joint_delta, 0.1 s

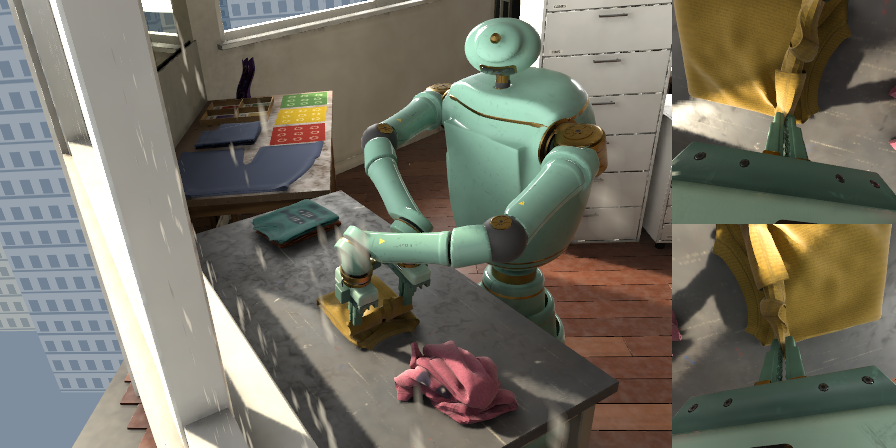R joints 100 -18 -116 62 130 -93 106, 445 102 864, -1 -18 -98, 0 -98 18, 6. L joints 83 21 -83 67 111 -94 -107, 582 103 863, -1 -17 -99, 0 99 -17, 4. Torso joints 301. Base. Camera 1072 1058 1676, -39 -80 -47, -88 47 -8

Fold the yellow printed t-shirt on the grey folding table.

R449474510443471448513500 L469507516490483542457496 B500500500
